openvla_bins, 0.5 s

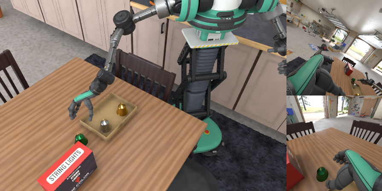R -284 101 1025, -7 98 21, -99 -9 8, 68, tips 15 5 124, 21 88 125, 4 89 126, -12 89 122, -28 90 109. L 506 -144 852, -95 18 27, 10 -63 77, 96, tips 15 12 123, 21 -106 124, 4 -106 125, -13 -107 122, -28 -104 102. Camera 1836, 1 -69 -72

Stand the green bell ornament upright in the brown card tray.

123 134 128 128 128 129 181 128 128 128 128 128 128 128 128 128 128 128 128 128 128 128 128 128 128 128 128 128 255 128 128 128 128 128 128 128 128 128 128 128 128 128 128 128
